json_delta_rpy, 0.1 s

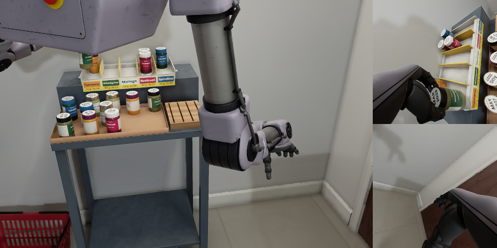R 513 -245 741, 18 -21 -96, 98 -6 20, 96, tips 15 -12 123, 26 105 124, 5 106 125, -16 106 122, -40 102 103. L 472 525 1058, -5 42 -91, -100 -10 1, 43, tips 15 -17 124, 23 -75 126, 5 -74 125, -12 -43 56, -28 -40 51. Base. Camera -425 -476 1365, 76 46 -45, 51 -86 -2

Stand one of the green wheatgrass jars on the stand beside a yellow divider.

{"left": {"position": {"x": 15.8, "y": 3.0, "z": 0.3}, "rotation": {"roll": 0.1, "pitch": 0.0, "yaw": -4.1}, "grip": 0.29, "index": {"index_x": 1.0, "index_y": -1.4, "index_z": -0.6}}}
